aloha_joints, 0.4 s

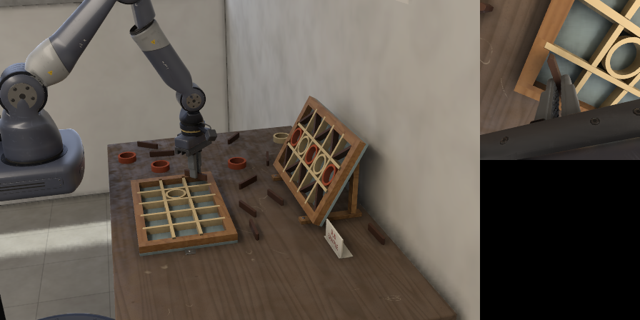R joints -4 54 97 -1 30 50, 477 31 51, 0 -1 -100, -71 -71 0, 7. Torso joints 587. Base. Camera 283 -1470 755, 19 89 -41, 98 -22 -2
[-0.076, 0.938, 1.685, -0.012, 0.516, 0.874, 0.06, 0.587, 0.000, 0.000, 0.000]

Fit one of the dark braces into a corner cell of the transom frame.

[-0.076, 0.944, 1.680, -0.012, 0.514, 0.874, 0.00, 0.587, 0.000, 0.000, 0.000]
